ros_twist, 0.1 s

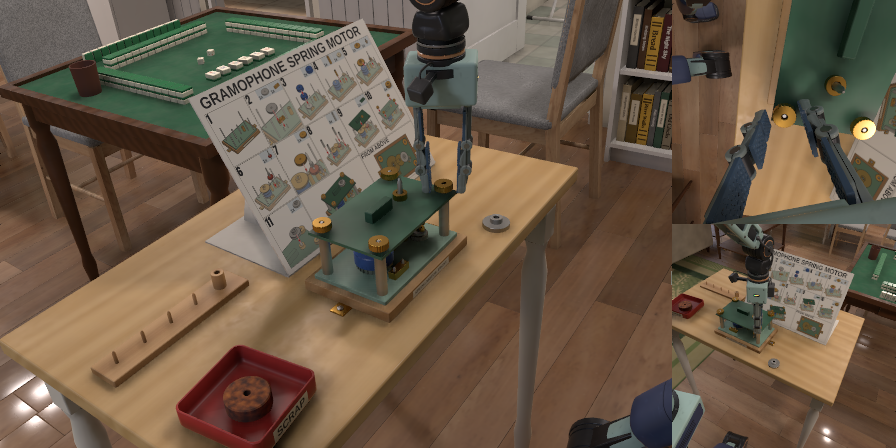R 413 -165 126, -1 -1 -100, 98 18 -1, 37. Camera 189 698 611, 36 -77 -53, -92 -37 -10

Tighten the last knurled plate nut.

twist: {linear: {x: -0.004, y: 0.003, z: 0.001}, angular: {x: -0.03, y: -0.01, z: 0.53}}
gripper: {position: 0.018}
